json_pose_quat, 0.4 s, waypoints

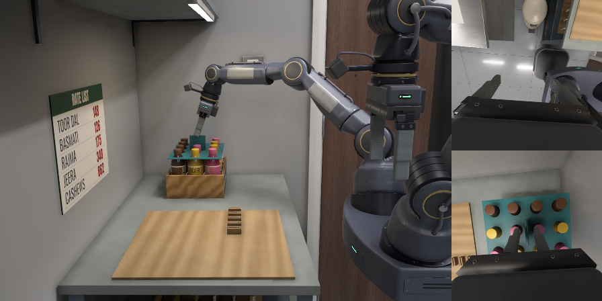R 622 -531 214, 34 0 -94, 1 -100 0, 30. L 218 381 336, 0 0 -100, 0 -100 0, 110. Base. Camera 437 1048 510, 5 -97 -23, -100 -5 -2
{"right": {"position": [0.622, -0.531, 0.214], "rotation": [0.001, -0.985, -0.005, -0.175], "gripper": 0.030}, "left": {"position": [0.218, 0.381, 0.336], "rotation": [0.000, -1.000, 0.000, 0.001], "gripper": 0.110}, "base": [0.000, 0.000, 0.000]}

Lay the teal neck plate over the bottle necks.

{"right": {"position": [0.586, -0.510, 0.274], "rotation": [0.001, -0.985, -0.004, -0.175], "gripper": 0.070}}
